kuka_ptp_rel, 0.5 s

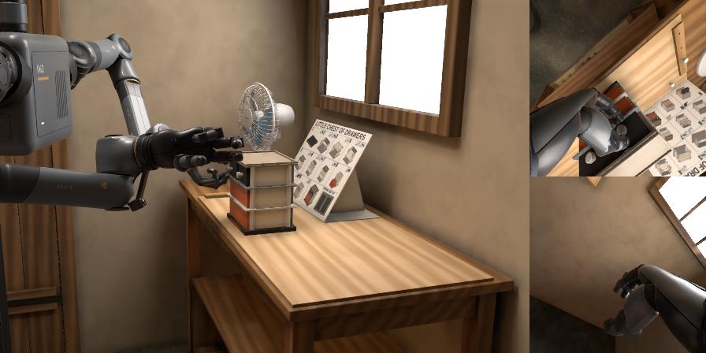R joints -1 73 -33 128 -52 -72 21, 518 -357 1098, 52 -84 12, 83 53 15, 50, tips 17 14 124, 27 80 125, 6 80 125, -13 40 67. L joints 50 98 -107 132 -17 -59 -54, 476 394 923, 94 33 1, 1 -7 100, 25, tips 17 -26 124, 25 -67 124, 6 -67 125, -13 -40 67. Torso joints 675. Base. Camera 589 -1274 1262, 1 98 -21, 100 0 1

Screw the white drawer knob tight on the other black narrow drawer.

R: GRIP(50.0)
L: PTP_REL {A1 -7.49, A2 6.91, A3 7.93, A4 -11.44, A5 -48.56, A6 21.52, A7 75.27}
